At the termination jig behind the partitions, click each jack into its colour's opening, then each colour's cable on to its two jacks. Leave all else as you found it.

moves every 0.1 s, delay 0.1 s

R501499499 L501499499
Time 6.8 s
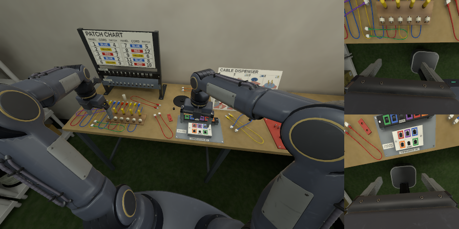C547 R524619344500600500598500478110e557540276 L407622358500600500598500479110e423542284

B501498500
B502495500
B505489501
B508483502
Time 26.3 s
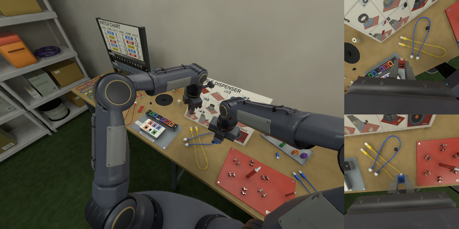C547 R549635331505600507582500443016e566536261 L520626369502600509532508406017e460553316

R445499512 L459533519497476498500
R447499511 L459534518497476499500
R452500509 L459534518497477499500
R468500506 L462532517498478499500
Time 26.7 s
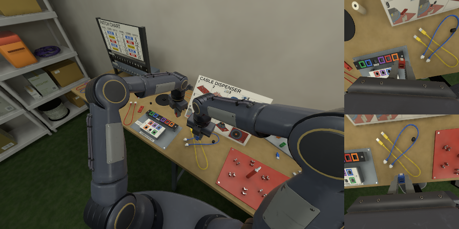C547 R527635336505600507582500443016e555538269 L503641378502600505563503422017e454555319

R481499503 L466530515498480500500
R492499500 L475525511498485500500
R498500499 L485521506499491500500
L494516502
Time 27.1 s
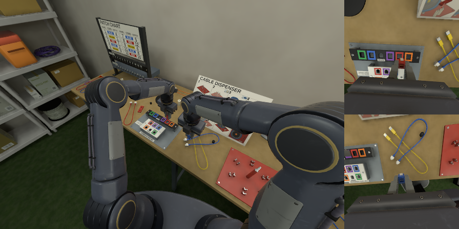C547 R520635337505600507582500443016e549539272 L490653384502600502581500441017e450560323

L499513499
R501499499 L501509499
L500505499
L500502499
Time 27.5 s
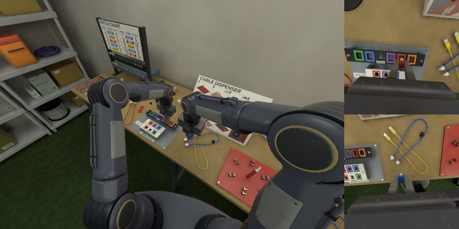C547 R520635337505600507582500443016e549539272 L489659384502600502582500442017e450562325

hold
L501499499
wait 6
L501499499
hold
hold
hold
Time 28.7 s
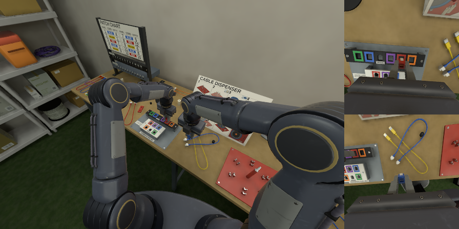C547 R520635337505600507582500443016e549539272 L490659384502600502582500442017e450563326

L500500499
L500502499
L499505499
L499508500500499501500
L500509500
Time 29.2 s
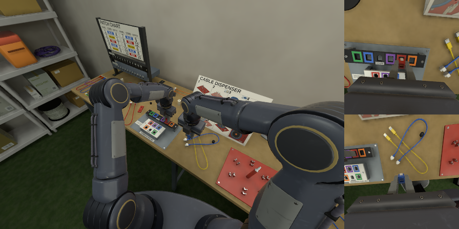C547 R520635337505600507582500443016e549539272 L489661384502600502582500442017e450563326

L500509499500500500500
L500511499
L500513500
hold
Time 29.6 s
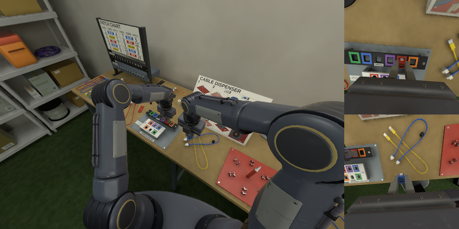C547 R520635338505600507582500443016e549539273 L489663385501600502582500443016e451565328

L500508500
hold
hold
L500504499
L500501499500500500510
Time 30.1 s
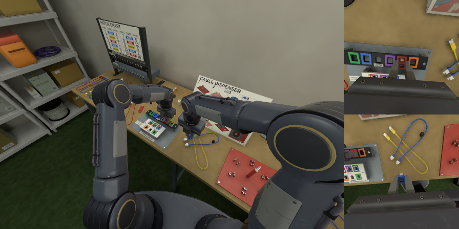C547 R520635338505600507582500443016e549539273 L489664385501600502582500443016e451565328

L500501499500500500508
hold
L500500498
L500498498
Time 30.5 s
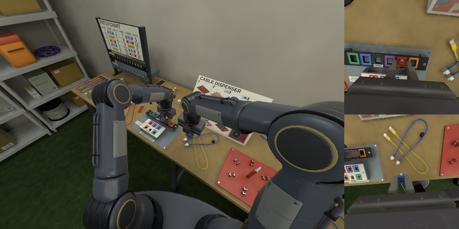C547 R520635338505600507582500443016e549539272 L489664384501600501582500443026e451565327

L500494499
R499500499 L500490499
R495502503 L500481499
R488504509 L498474500
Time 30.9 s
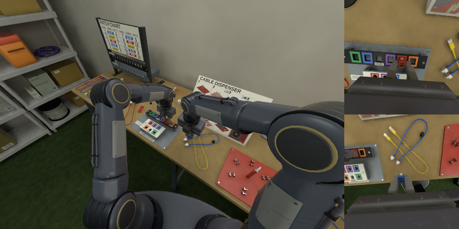C547 R519635338505600507582500443016e549539272 L489661384501600501582500443024e450564327

R477508519 L489471505501500500500
R467511527 L479470509502500500505
R460514532 L467470514502501500500
R459514532501500500500 L460471518502501500500
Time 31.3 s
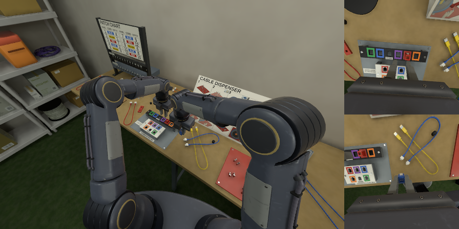C547 R508639347505600507582500443016e541544280 L483649387502600504582501443024e447560323

R458515534 L455470520503501500500
R459515534 L456472519503501500500
R459515534 L455471519503500500500
R461515532 L456472519503500500500
